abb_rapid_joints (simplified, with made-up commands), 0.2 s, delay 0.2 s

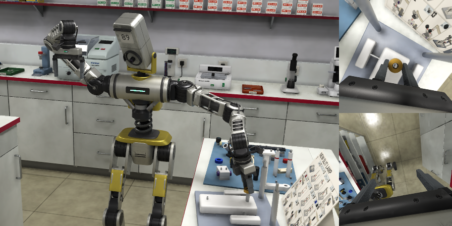R joints -5 132 43 103 -39 106 -140, 301 -269 483, 0 0 -100, 0 -100 0, 110. L joints 72 59 -74 58 -113 90 113, 479 553 116, -10 26 -96, 91 41 2, 37. Torso joints 416. Base. Camera 2003 468 846, -95 -15 -28, -17 98 4
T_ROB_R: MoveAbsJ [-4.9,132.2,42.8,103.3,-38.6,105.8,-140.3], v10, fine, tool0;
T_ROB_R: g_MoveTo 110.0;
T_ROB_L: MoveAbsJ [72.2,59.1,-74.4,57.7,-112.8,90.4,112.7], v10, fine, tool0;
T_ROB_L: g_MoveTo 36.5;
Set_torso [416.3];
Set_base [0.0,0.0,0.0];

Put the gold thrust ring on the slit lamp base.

T_ROB_L: MoveAbsJ [71.1,59.0,-74.3,57.1,-112.4,88.9,112.5], v30, fine, tool0;
T_ROB_L: g_MoveTo 0.0;
Set_base [0.1,0.0,0.0];
